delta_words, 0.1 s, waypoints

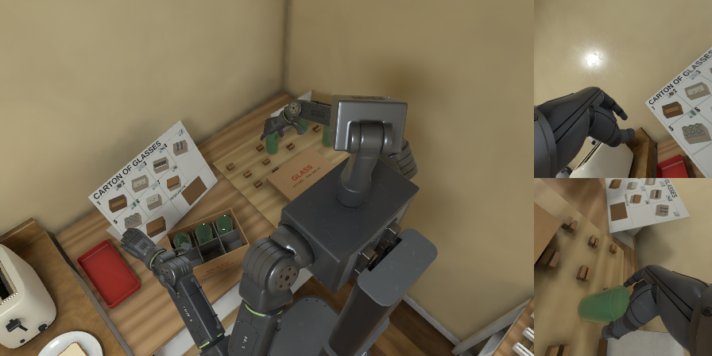R 25 1217 1102, -6 97 25, -98 0 -22, 50, tips 12 -3 104, 12 81 105, 5 36 62, -9 34 56, -18 33 50. L -379 1015 529, -57 70 42, 57 71 -41, 9, tips 13 -24 104, 13 -55 105, 6 -37 62, -9 -34 56, -18 -33 50. Base. Camera 2173, 0 81 59, 100 0 0

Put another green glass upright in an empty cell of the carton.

R away 1 tipaway 0 close 13t500509500i500491500m500500500l500500500 L right 0 open 1t500501500i500500500m500500500r500500500l499500499 B501500500
